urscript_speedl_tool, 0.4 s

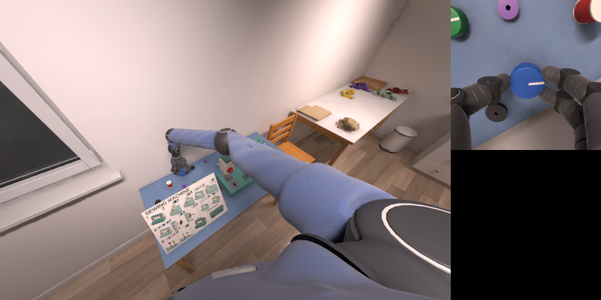R -333 949 697, 0 100 1, -100 0 7, 37, tips 0 -30 176, 15 29 178, -15 29 178. Base. Head -20 45. Camera 1745, 0 71 70, 100 0 0

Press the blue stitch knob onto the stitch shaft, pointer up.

speedl(in_tool([-0.014, -0.099, -0.176, -0.07, -0.09, 0.00]), a=5)
rq_move(218)
set_thumb([0.000, 0.000, 0.000])
set_index([0.000, 0.000, 0.000])
set_middle([0.000, 0.000, 0.000])
set_base([0.000, 0.000, -0.002])
set_head([0.00, 0.00])
